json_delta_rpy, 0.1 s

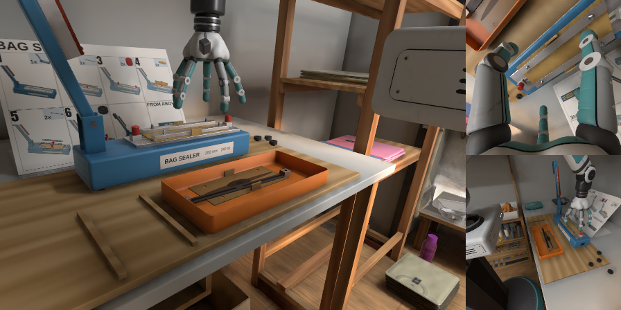R 610 106 158, 0 0 -100, 100 0 0, 131, tips 0 -74 150, 89 -29 146, 43 59 150, -43 59 150, -92 -30 144. Base. Camera 34 494 264, 72 -61 -33, -63 -78 6

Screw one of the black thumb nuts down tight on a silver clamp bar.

{"arm": {"grip": 1.00}}
